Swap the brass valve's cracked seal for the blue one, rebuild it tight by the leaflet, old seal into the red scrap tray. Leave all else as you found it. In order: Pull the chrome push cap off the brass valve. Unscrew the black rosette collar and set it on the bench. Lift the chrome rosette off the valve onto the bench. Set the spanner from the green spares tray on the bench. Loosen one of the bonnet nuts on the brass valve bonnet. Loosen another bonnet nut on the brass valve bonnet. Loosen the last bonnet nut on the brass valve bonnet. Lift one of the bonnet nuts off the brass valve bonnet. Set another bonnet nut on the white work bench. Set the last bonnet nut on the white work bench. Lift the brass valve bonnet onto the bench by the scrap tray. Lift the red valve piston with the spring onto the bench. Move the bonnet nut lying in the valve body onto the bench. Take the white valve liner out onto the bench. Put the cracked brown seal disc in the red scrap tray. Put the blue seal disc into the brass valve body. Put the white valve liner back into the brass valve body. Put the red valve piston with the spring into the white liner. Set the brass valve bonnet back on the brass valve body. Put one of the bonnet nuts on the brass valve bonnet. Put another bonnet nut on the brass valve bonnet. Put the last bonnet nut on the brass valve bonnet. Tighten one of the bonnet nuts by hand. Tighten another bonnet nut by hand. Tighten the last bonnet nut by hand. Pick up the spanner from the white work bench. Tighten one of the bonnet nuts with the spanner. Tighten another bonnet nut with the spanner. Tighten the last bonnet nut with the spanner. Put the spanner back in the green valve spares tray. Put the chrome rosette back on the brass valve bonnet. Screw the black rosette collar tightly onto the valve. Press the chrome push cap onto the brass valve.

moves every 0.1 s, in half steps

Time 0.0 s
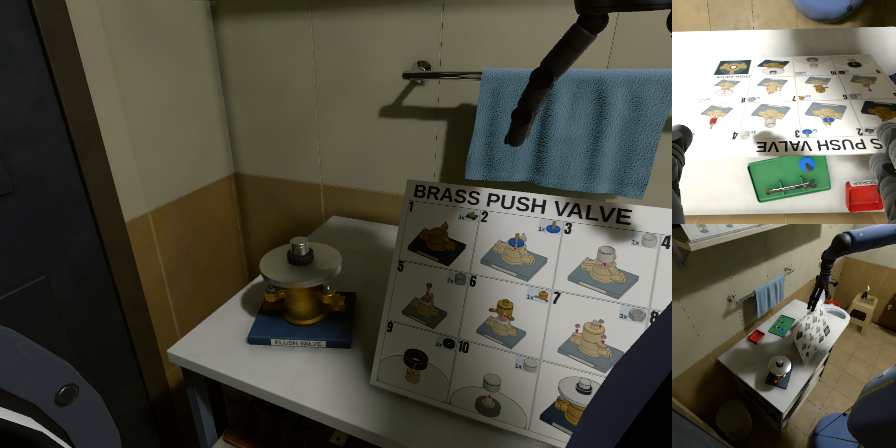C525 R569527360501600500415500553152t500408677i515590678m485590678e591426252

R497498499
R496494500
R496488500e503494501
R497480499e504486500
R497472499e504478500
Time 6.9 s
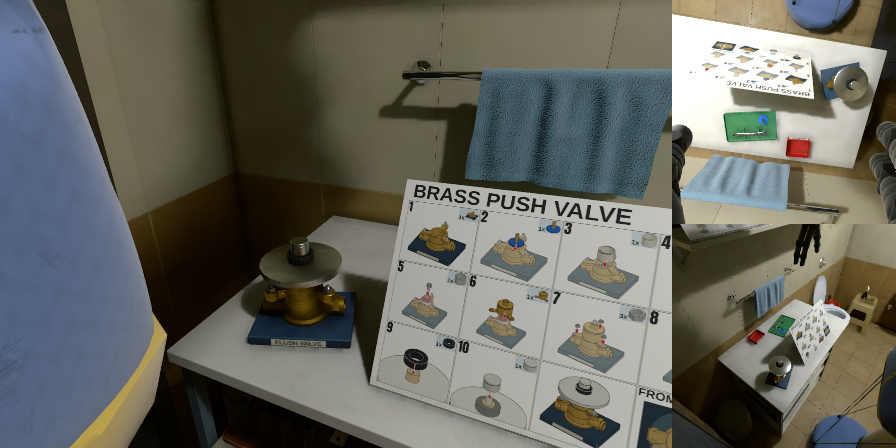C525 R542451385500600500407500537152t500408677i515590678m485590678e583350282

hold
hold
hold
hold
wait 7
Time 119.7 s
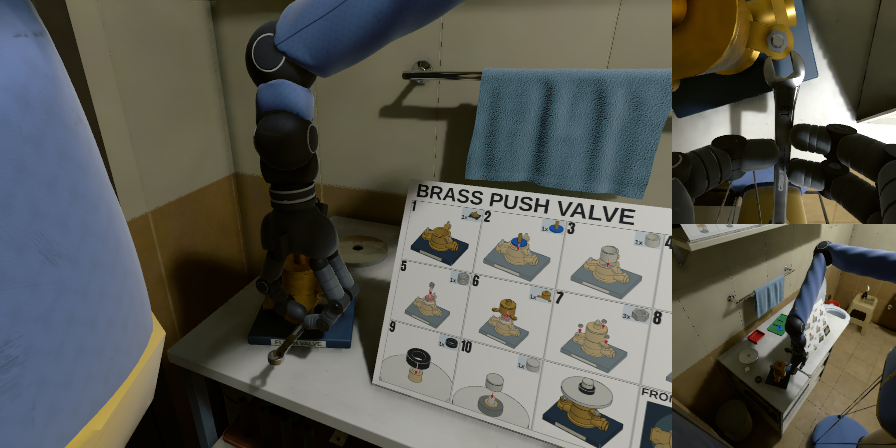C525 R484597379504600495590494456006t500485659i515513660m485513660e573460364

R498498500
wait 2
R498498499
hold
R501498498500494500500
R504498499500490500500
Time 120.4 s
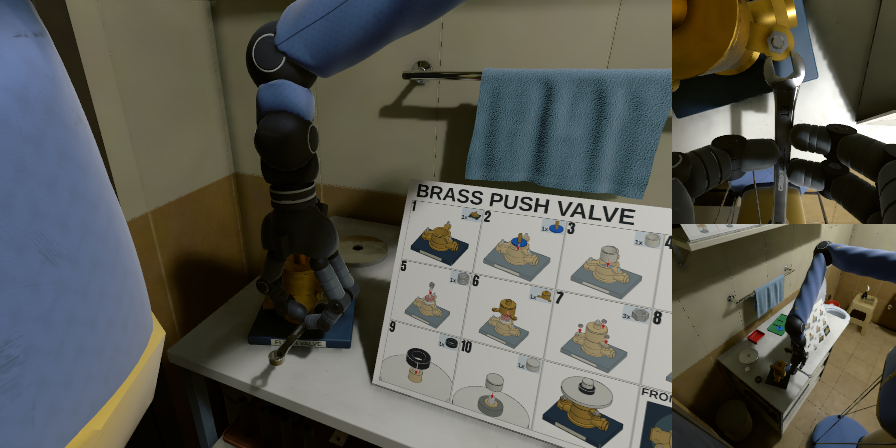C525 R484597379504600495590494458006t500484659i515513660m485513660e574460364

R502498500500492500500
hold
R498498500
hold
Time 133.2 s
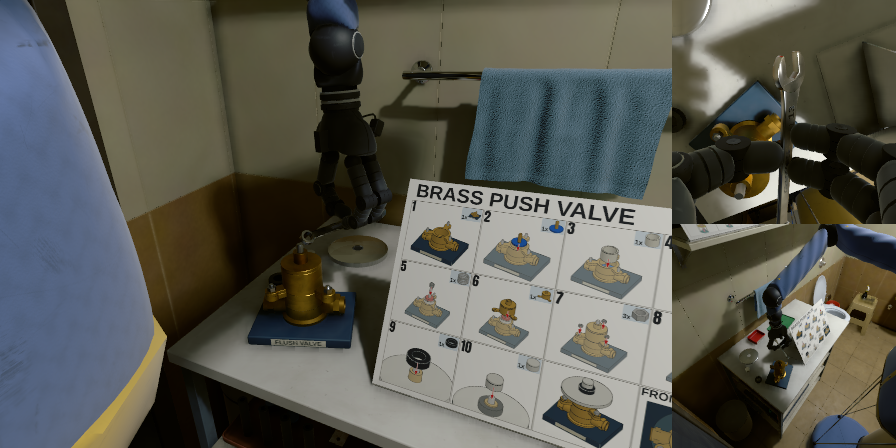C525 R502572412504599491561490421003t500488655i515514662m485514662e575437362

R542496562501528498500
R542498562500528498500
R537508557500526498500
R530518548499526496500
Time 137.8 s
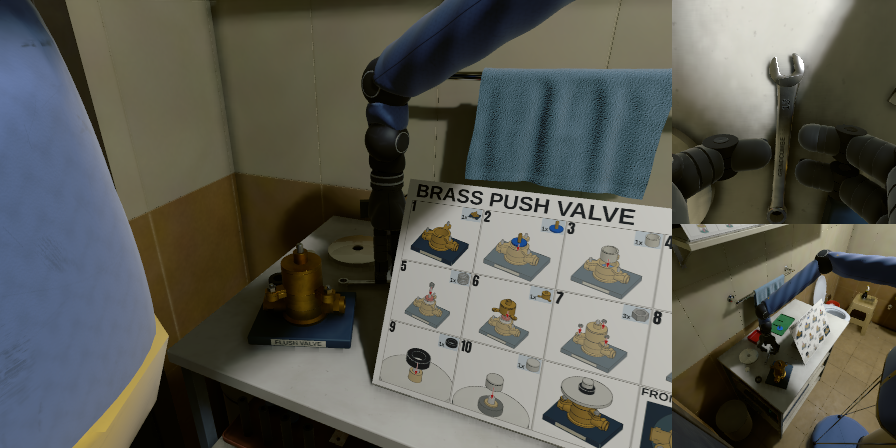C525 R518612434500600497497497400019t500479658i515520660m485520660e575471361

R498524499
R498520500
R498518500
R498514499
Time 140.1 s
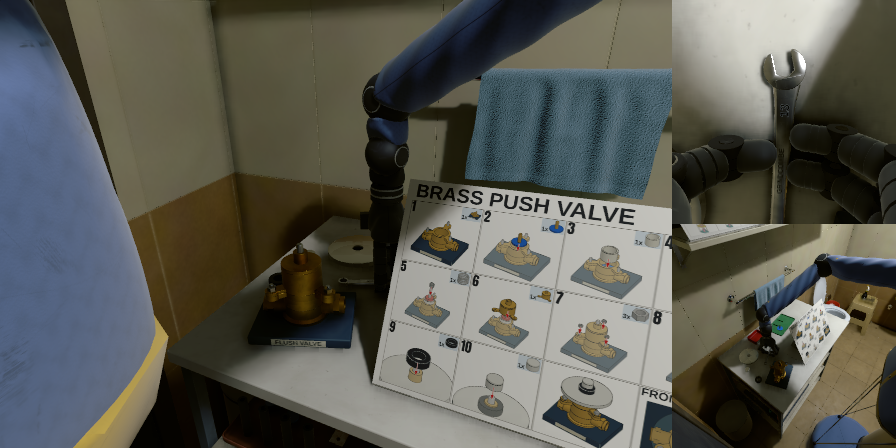C525 R518618434500600497496497400008t500483657i515514659m485513659e574475361

R498482500
R498474500t500502500
R498470499i500498500
R498470499
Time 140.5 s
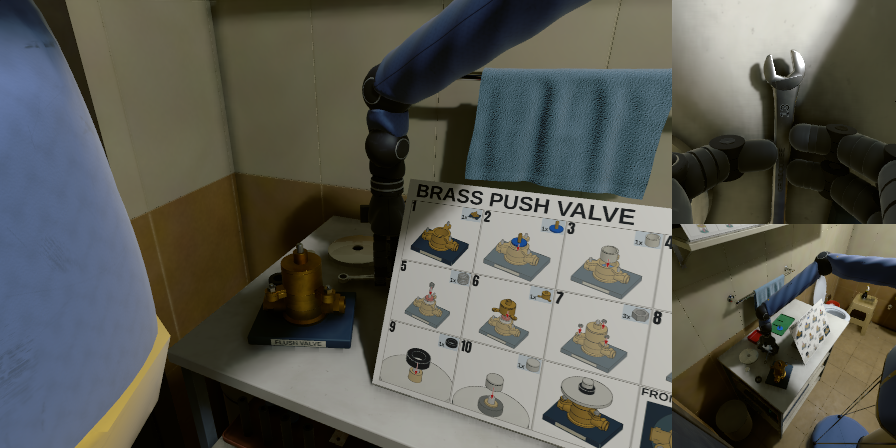C525 R518613434500600497496497400007t500484658i515513659m485513659e575472361

R498476500m500498500
R498486500t500502499i500498499
hold
Rt500503499m500497499
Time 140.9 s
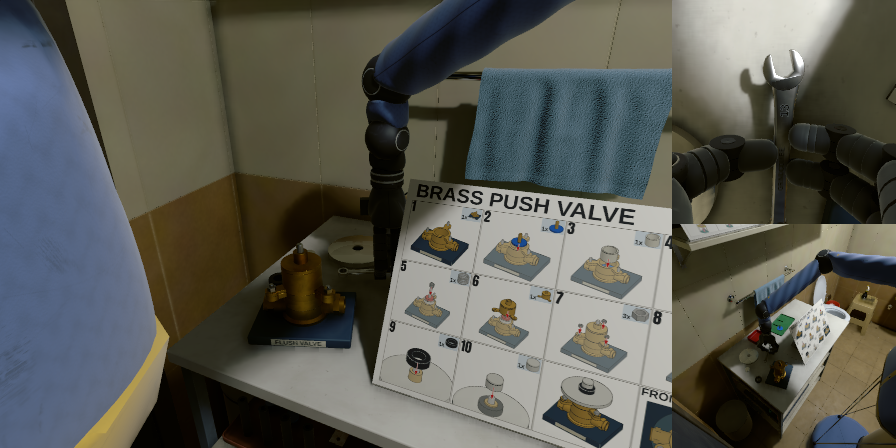C525 R518610434500600497496497400007t500484658i515513660m485513660e576471361

hold
R498490499t500504498i500496498m500496498
R498478499
R498456500t500505498e504474501
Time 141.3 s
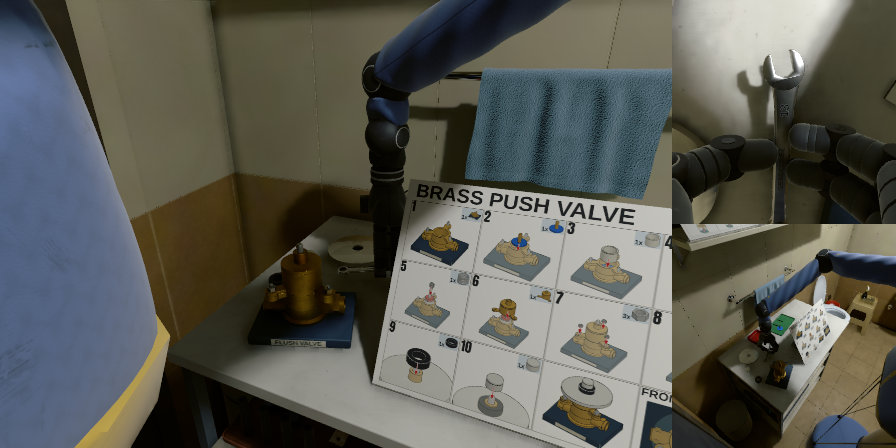C525 R518609434500600497496497400006t500484658i515513660m485512660e576469361

R498432500e508458500
R498408500e515446494
R495394497e513438495
R488392495498500500500
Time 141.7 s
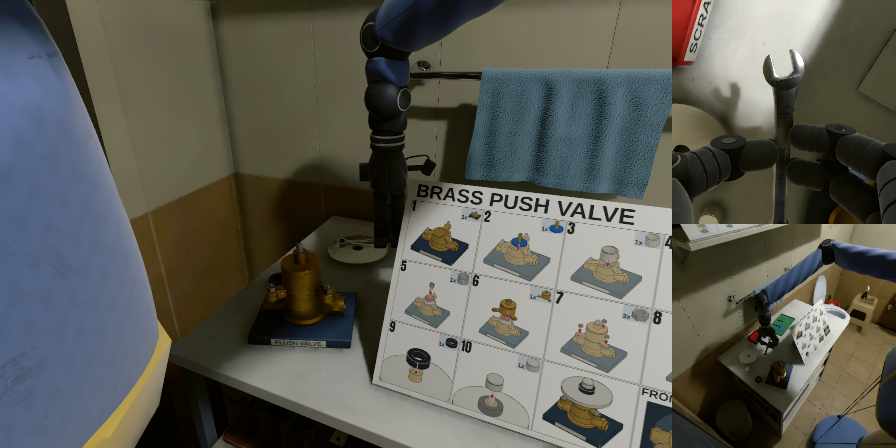C525 R518591434500600498496498400006t500484658i515513660m485513660e579457359

R477406489
R459430475496500501500
R440450465494500501500
R421470456494500501500
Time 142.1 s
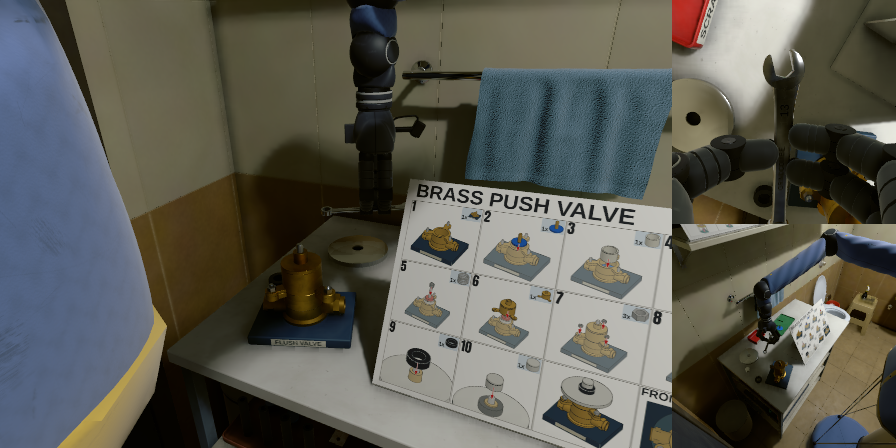C525 R510575429499600497496496400006t500484658i515513660m485513660e580449359

R408486444492500500500e461464532
R401494440492500502500e455470534
R399494440494500501500e460498530
R403496439492500502500e464518527
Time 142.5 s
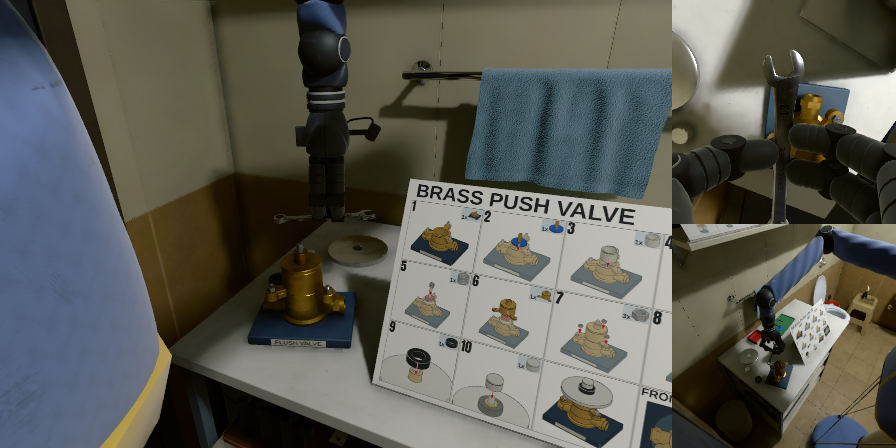C525 R490573417499600492496492400006t500484658i515513660m485513660e572445365

R404496445492500502500e461508532
R405504441492500502500e445486536
R406494445494500501500e443478535
R408496444494500501500e454502530
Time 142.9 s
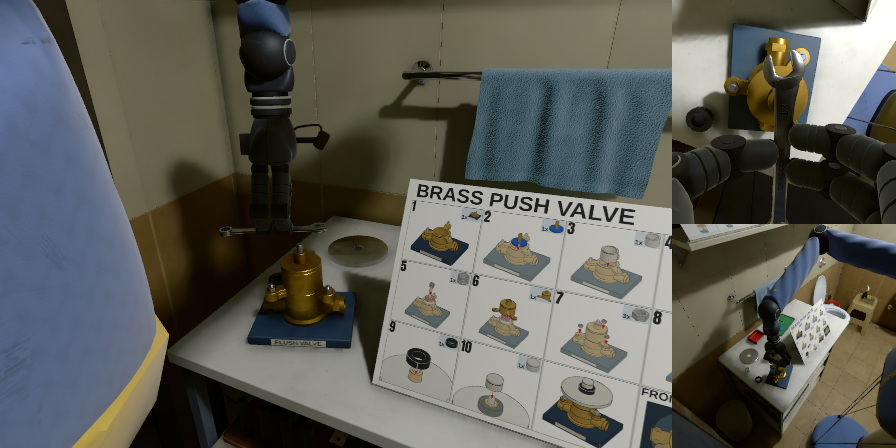C525 R469573405498599488496488401006t500484658i515513660m485513660e560443373

R410496446495500503500e457514525
R427516456495500503500
R456552472
R481566490
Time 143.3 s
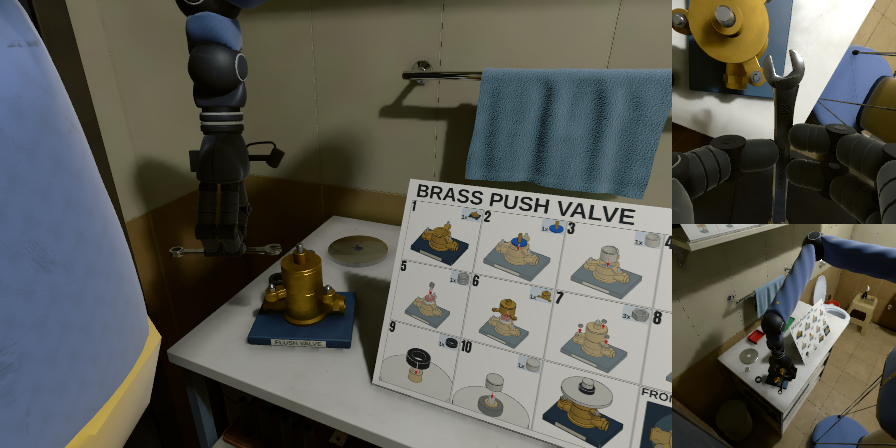C525 R455578395497599485496485401006t500484658i515513660m485513660e552449378

R493566496
R499552496
R498536499
R496520499
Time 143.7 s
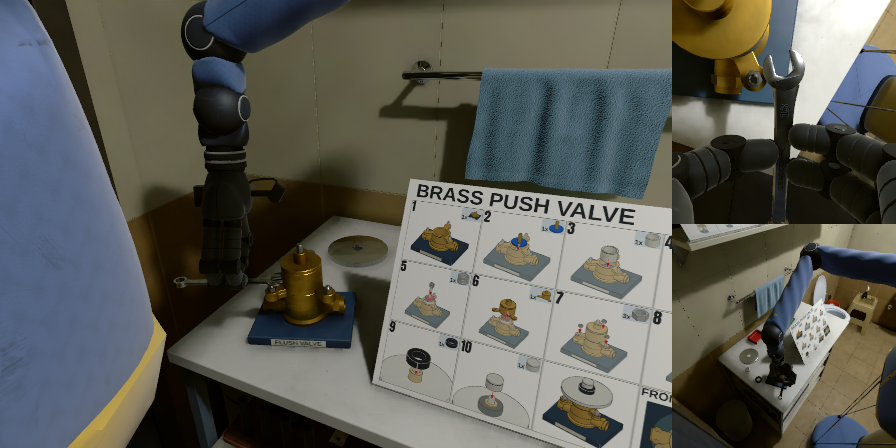C525 R454590395496599484496484401006t500484658i515513660m485513660e550458379

hold
R498500499
hold
hold
hold
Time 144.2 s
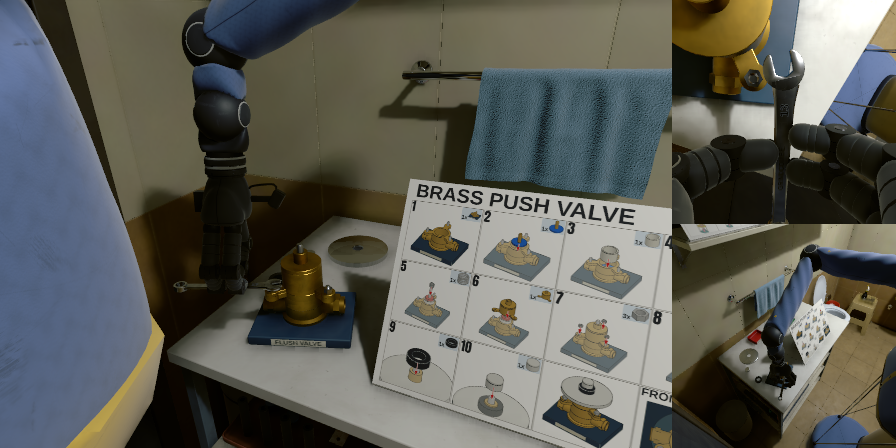C525 R454591395496599485496484401006t500484658i515513660m485513660e550459379

R490500500504492499500
R478502501506484499500
R467504502508480500500
R467508502510478500500e470494513
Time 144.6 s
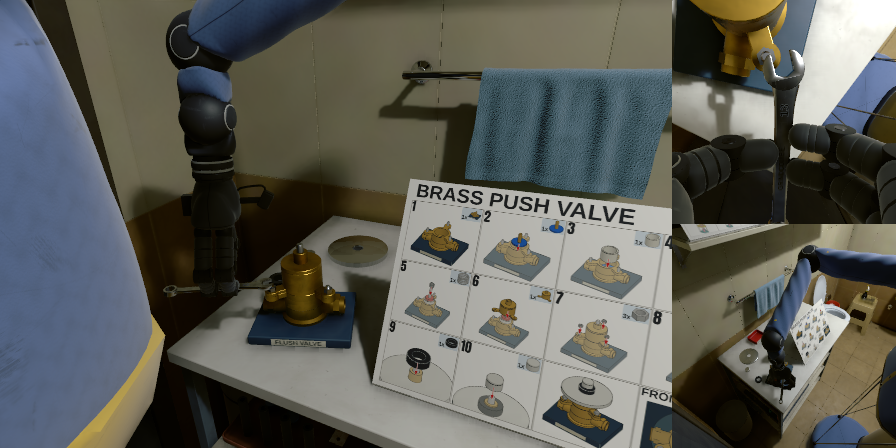C525 R449593396498599489508489401006t500484658i515513660m485513660e545458381

R480510501508486500500
R490510500
R500512498500500500500
R500510498
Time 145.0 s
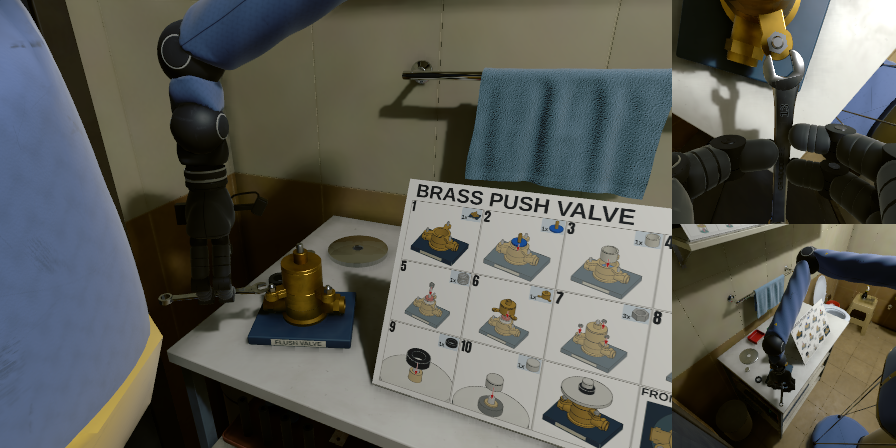C525 R448596396498600491512491401006t500484658i515513660m485513660e542459382

R498506499
hold
R498500499t500505497i500497499m500495497
hold
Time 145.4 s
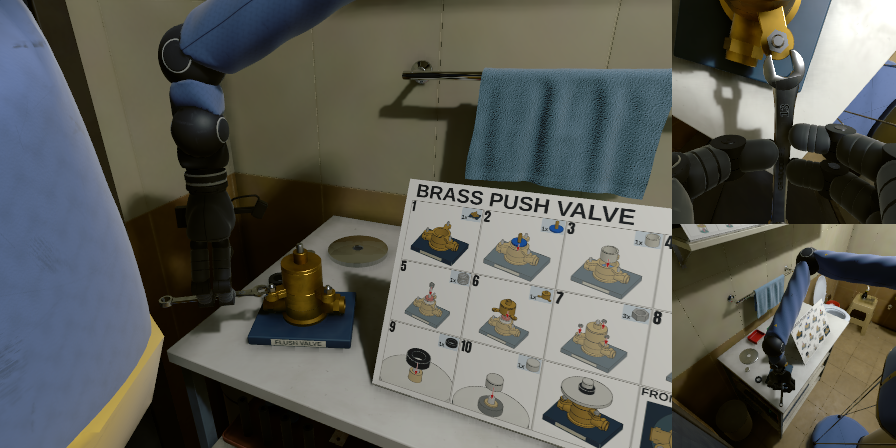C525 R448597396498600491512491401006t500484658i515513660m485513660e542460382

hold
hold
R501496496500492500500
R502496491500484500500
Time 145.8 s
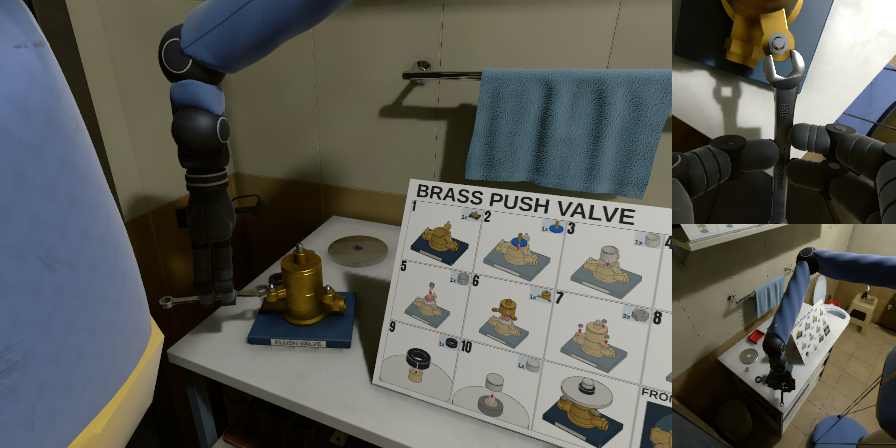C525 R448596395499600491516491402006t500484658i515513660m485513660e542460382

hold
hold
R500498500
hold
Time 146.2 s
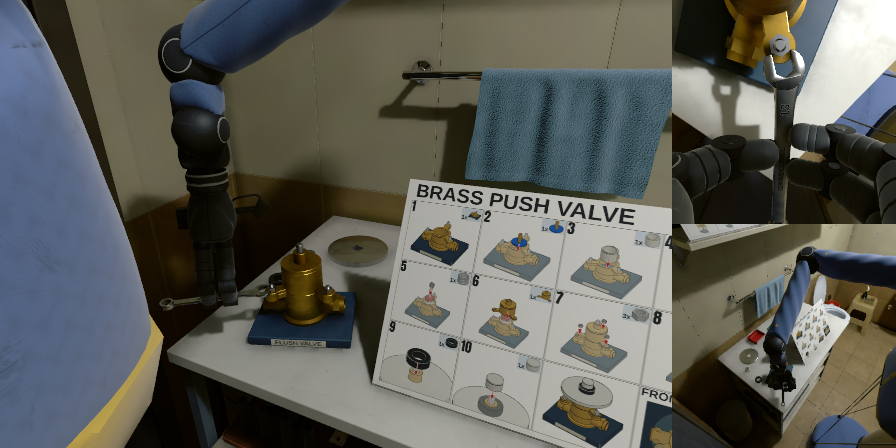C525 R449597395499600491519491402006t500484658i515513660m485513660e542459382

R502498500
R502498501
hold
hold
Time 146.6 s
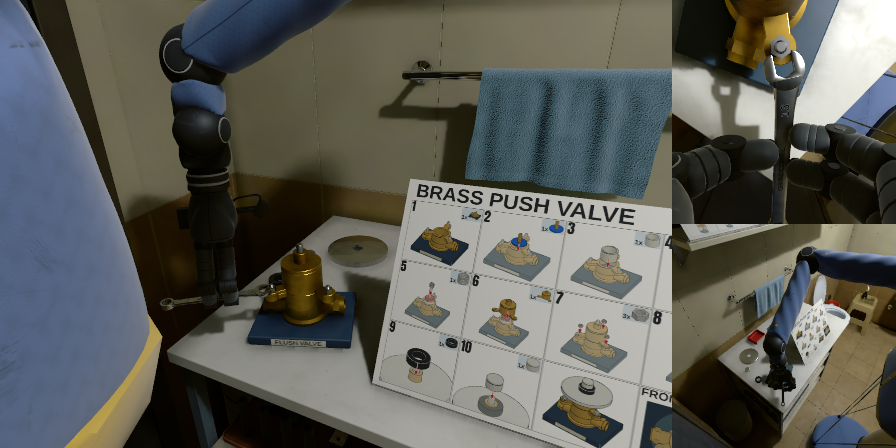C525 R449597395499600491519491402006t500484658i515513661m485513660e542459382

hold
R495496505500512500500
R490496511500522500500
R492498508500518500500
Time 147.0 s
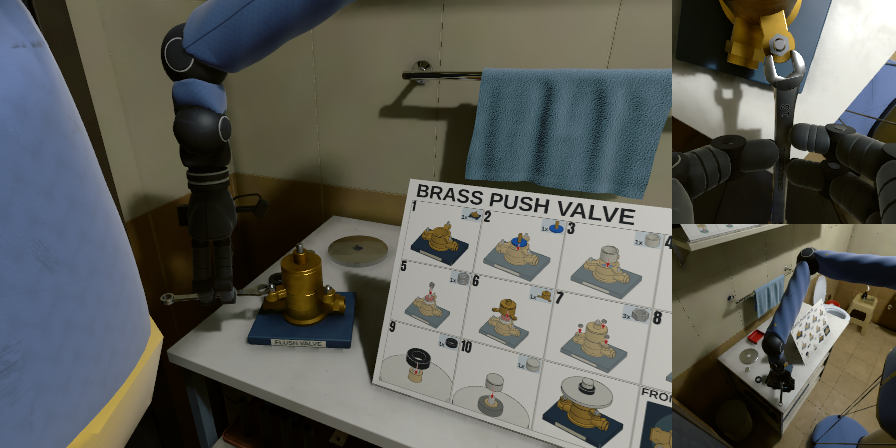C525 R448596397498600491510491401006t500484658i515513661m485513660e543460382

hold
R498496499
R500496500
hold
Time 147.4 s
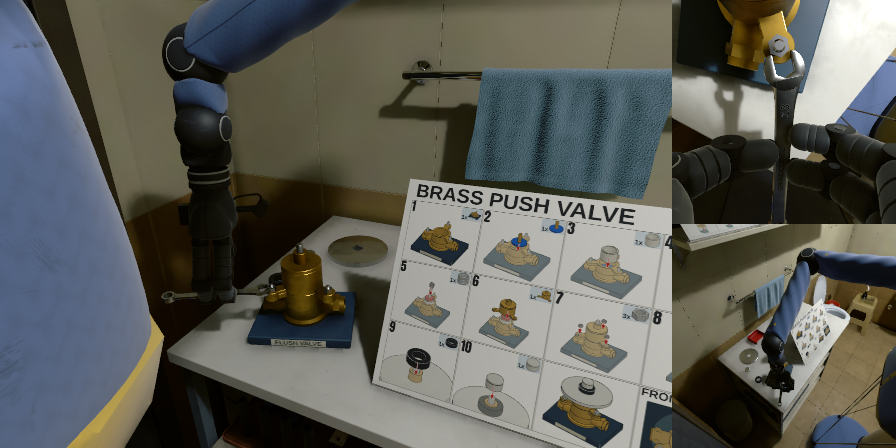C525 R448596397498600491508491401006t500484658i515513661m485513660e543461382

R502498500
R502498500
hold
R502498500
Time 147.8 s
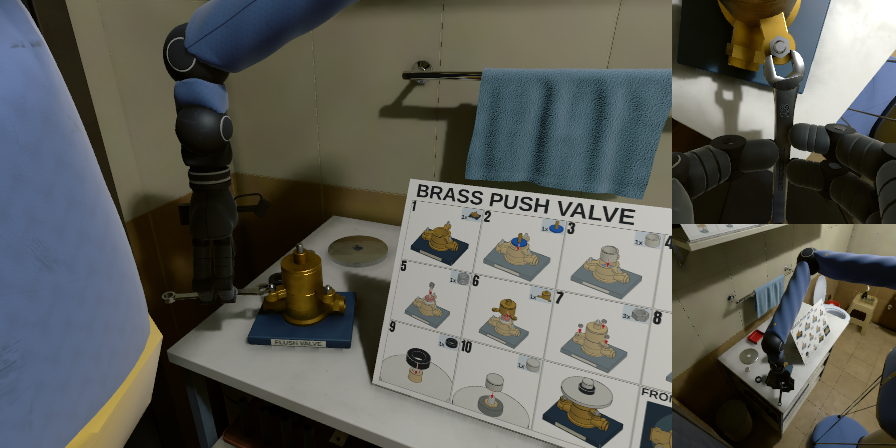C525 R448596397498600491508491401006t500484658i515513661m485513660e543461382

hold
hold
R496498509500514500500
R492498516502528500500
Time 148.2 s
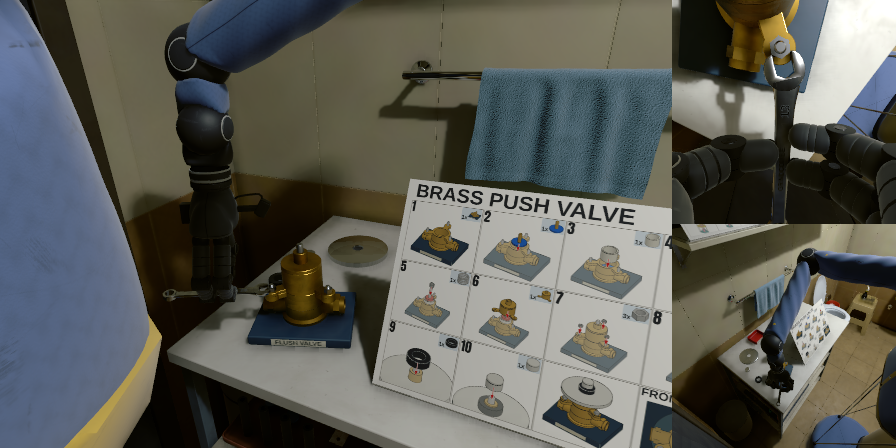C525 R448596399497600491501491400006t500484658i515513661m485513660e544461381

R493498512500522500500
hold
hold
R498498499
R500498500
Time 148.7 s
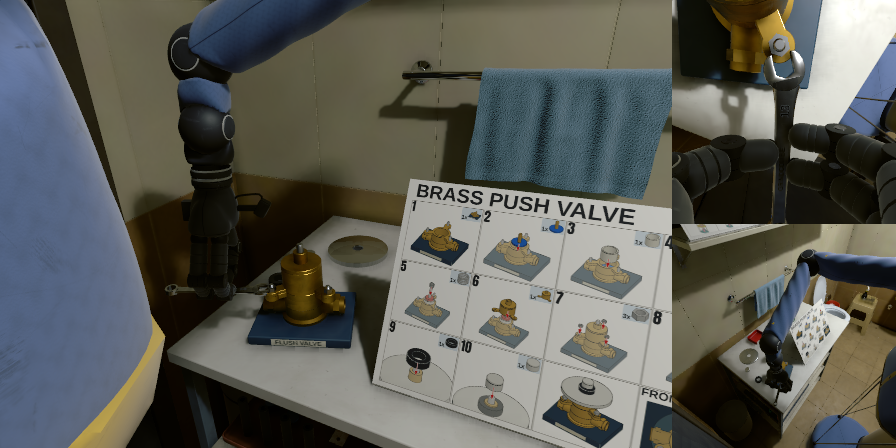C525 R448596400496600491495491401006t500484658i515513661m485513660e544463381

R502498500
R502498500
hold
R502498500
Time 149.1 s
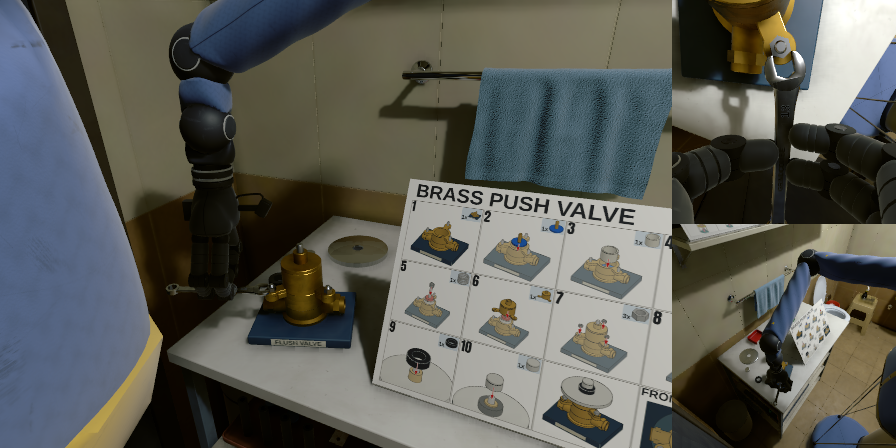C525 R448596400496600491495491401006t500484658i515513661m485513660e544462381

hold
hold
hold
R498496499
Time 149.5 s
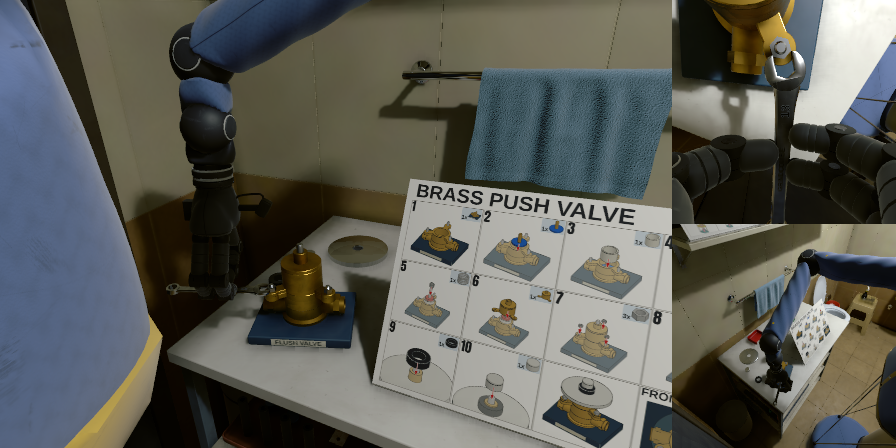C525 R448596400496600491495491401006t500484658i515513661m485513660e545462381

R496494499
R494488499
R493482498
R501480494500500498500e497484503
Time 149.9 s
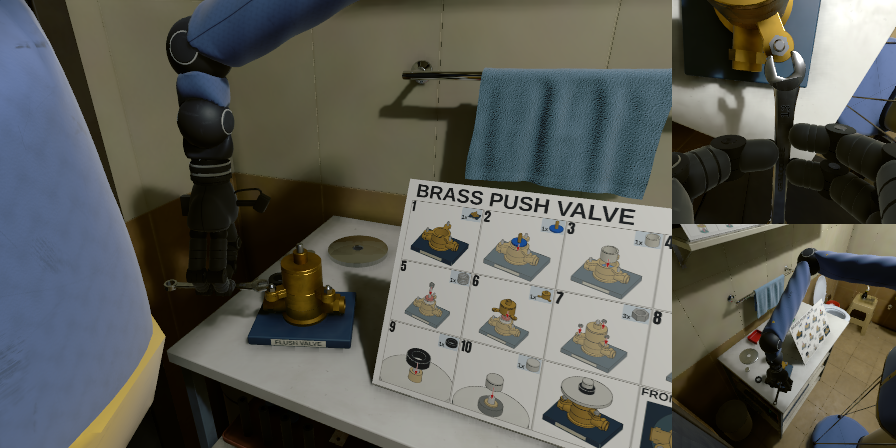C525 R448594400496600491495491401006t500484658i515513661m485513660e544461381

R510480489
R517484486498498499500
R524492482496498499500
R524496482496498499500
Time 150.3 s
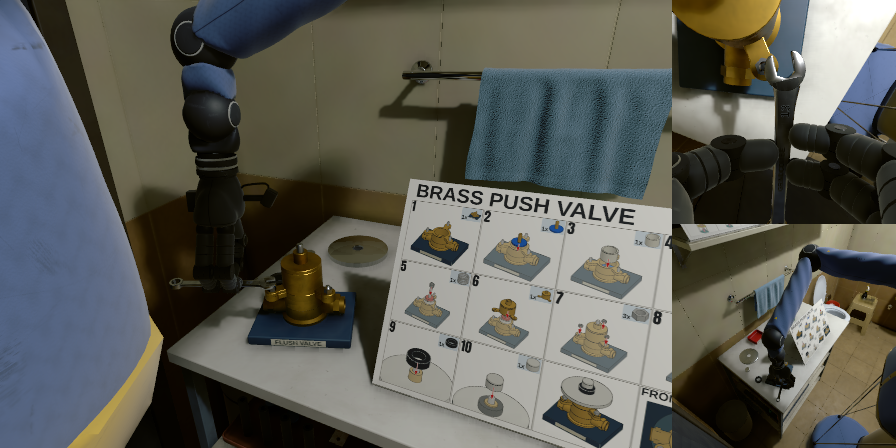C525 R452592397497599489496489401006t500484658i515513661m485513660e547458380

R519496485496498499500
R508498490
Ri500496498m500496498
hold
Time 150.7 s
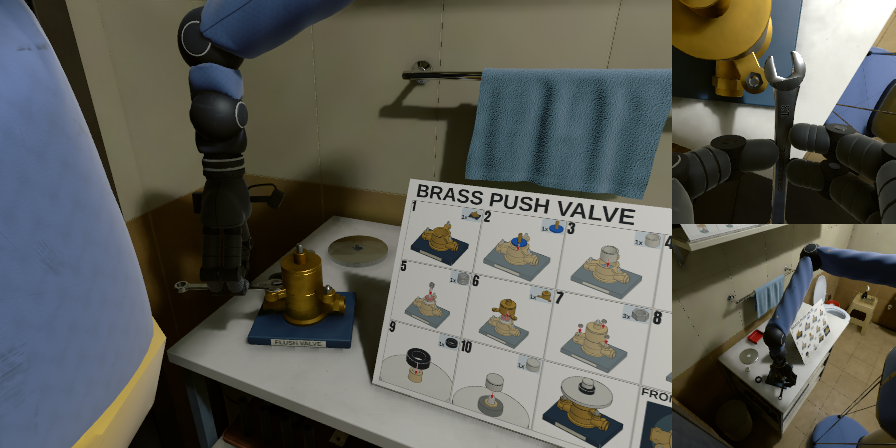C525 R454592395498599488496488401006t500484658i515513661m485513660e549458379

hold
R486500503500496498500
R475502508500494498500
R466504512500490500500
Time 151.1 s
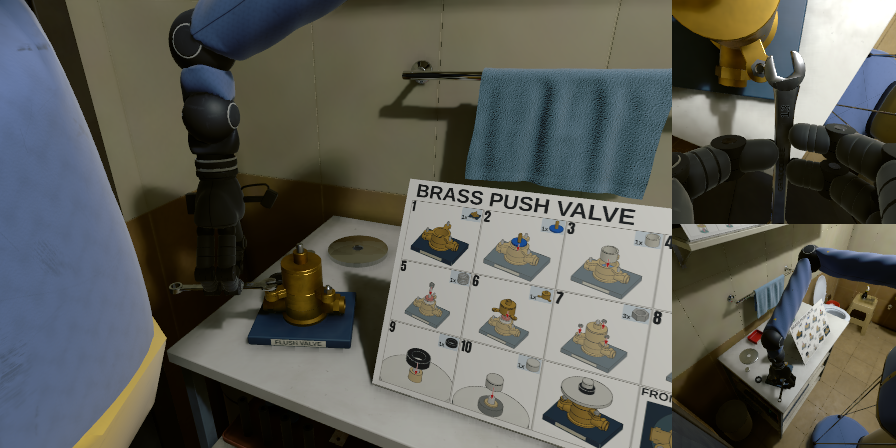C525 R451592396499599487500487401006t500484658i515513661m485513660e546458381

R465506515500490500500
R475510508500492500500
R492512502
R500510498
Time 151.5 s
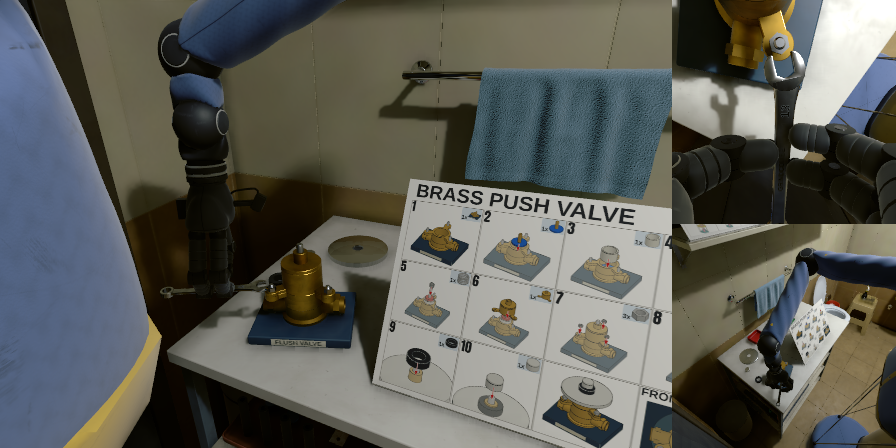C525 R447595398499599487504487401006t500484658i515513661m485513660e541460383

R500508498
R498506499
hold
R496500501
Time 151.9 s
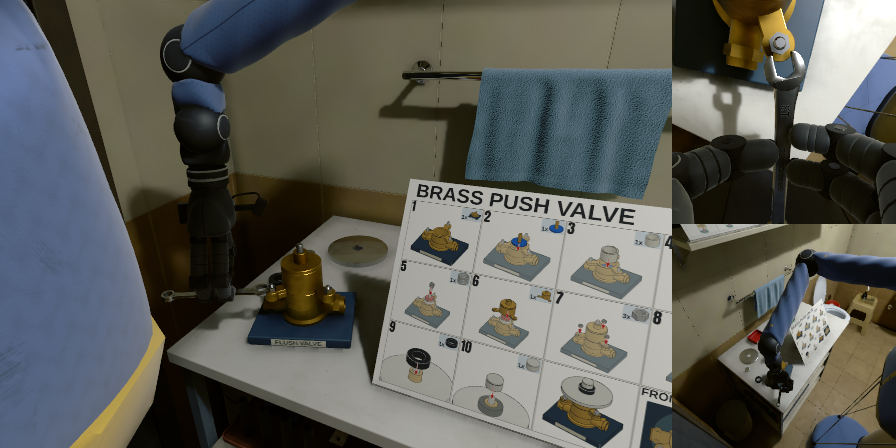C525 R447596398499599487504487401006t500484658i515513661m485513660e541461383

R498500500
hold
hold
hold
R497496497
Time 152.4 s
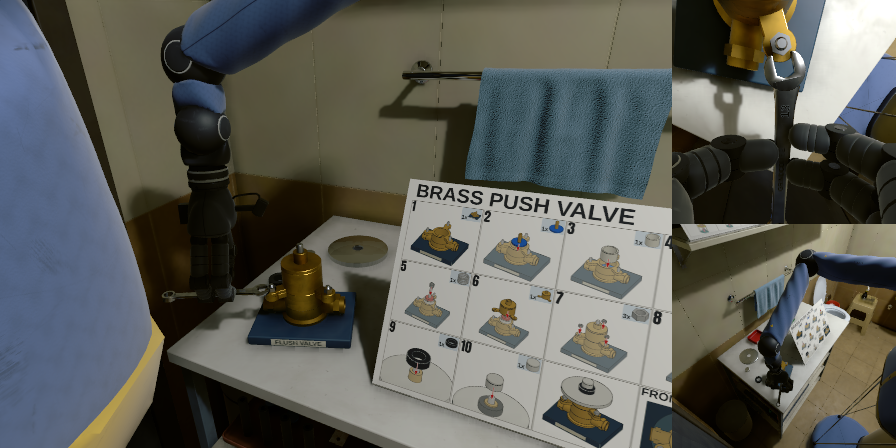C525 R448597398499599487504487401006t500484658i515513661m485513660e541462383

R499496496
R500498498
R502498500e502496500
R502498500e502496500
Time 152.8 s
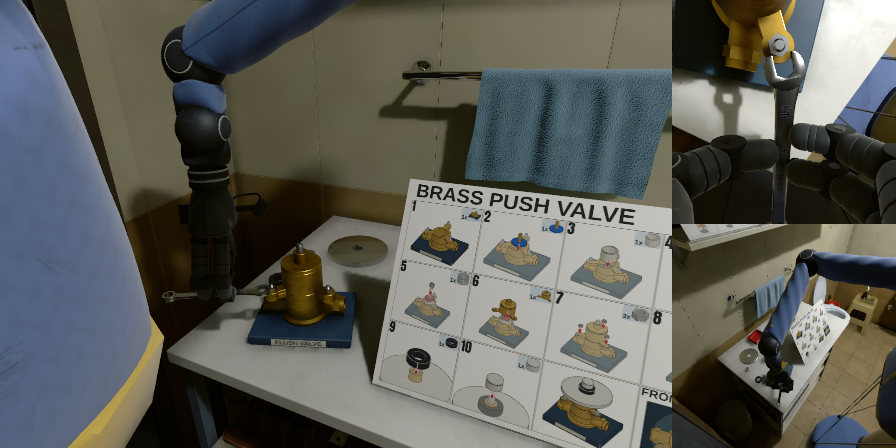C525 R448597398499599487504487401006t500484658i515513661m485513660e541461383

R502498500e502498500
R502498500
hold
hold
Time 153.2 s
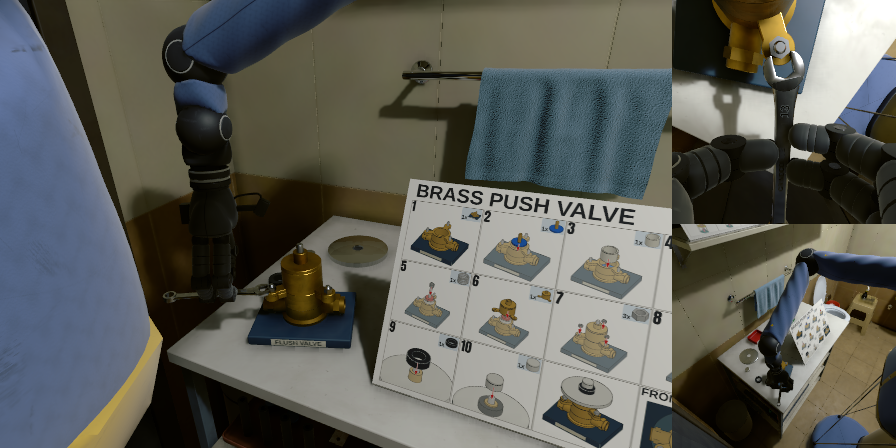C525 R448597398499599487505487401006t500484658i515513661m485513660e541461383

R497498503500508500500
R493498506500514500500
R495496503500510500500
hold
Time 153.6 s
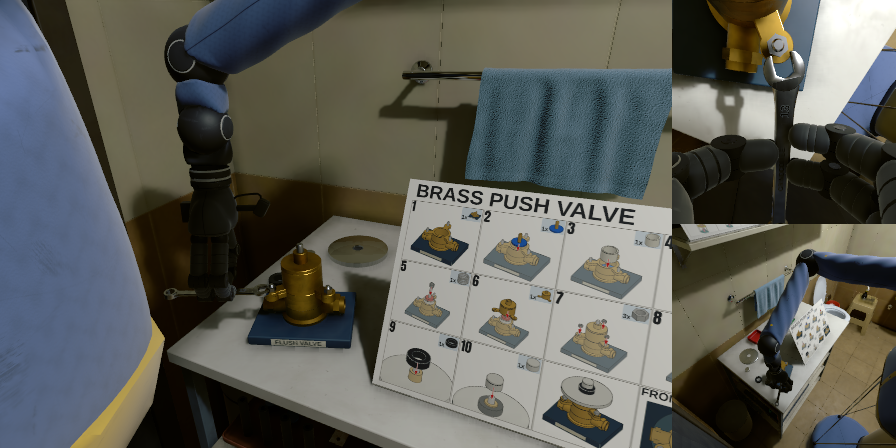C525 R448597399498599487498487401006t500484658i515513661m485513660e542462382

R498498499
R500498500
R502498500
R502498500
R502498500
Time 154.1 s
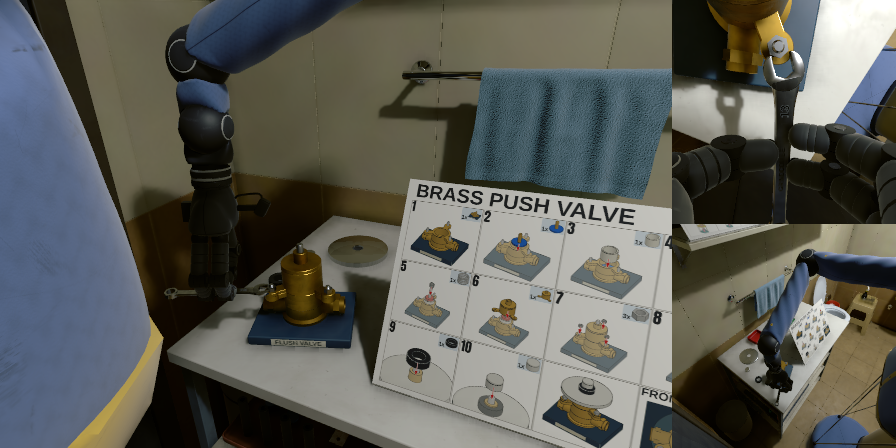C525 R448597399498599487498487401006t500484658i515513661m485513660e542462382

R504498501
hold
R502498500
hold
hold
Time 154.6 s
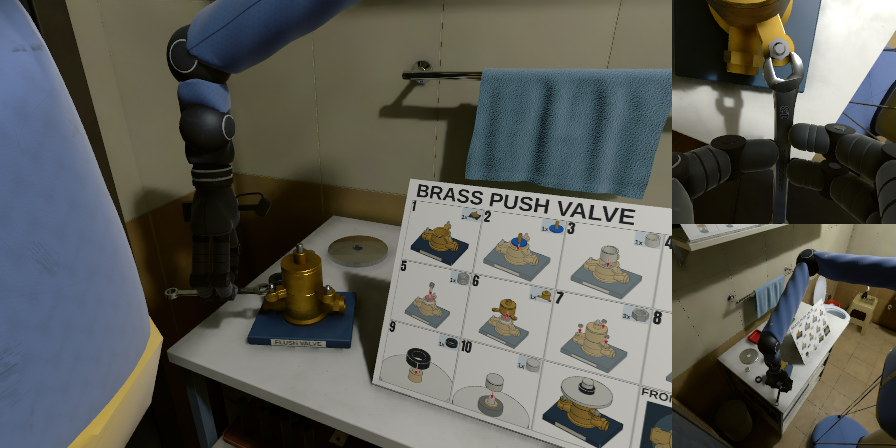C525 R448597399498599487498487401006t500484658i515513661m485513661e542462382

R497498503500508500500
R494498510500516500500
R494498508500512500500
hold
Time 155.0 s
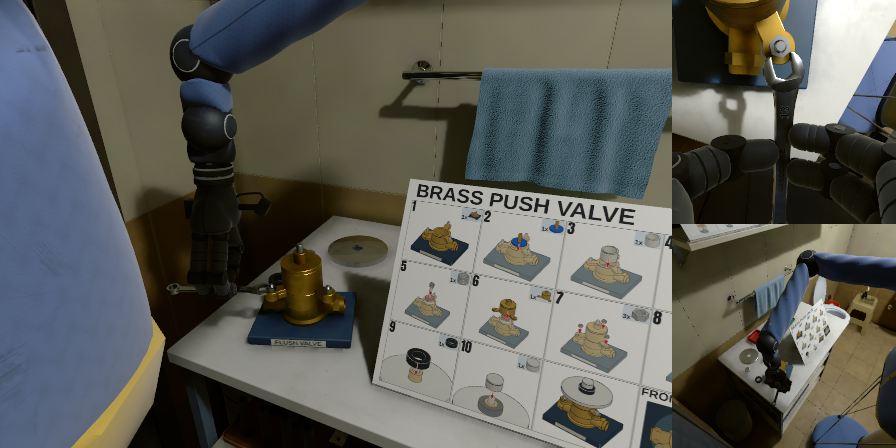C525 R448597401497599487490487401006t500484658i515513661m485513661e543463382

R497498497
R501498498
hold
R502498500
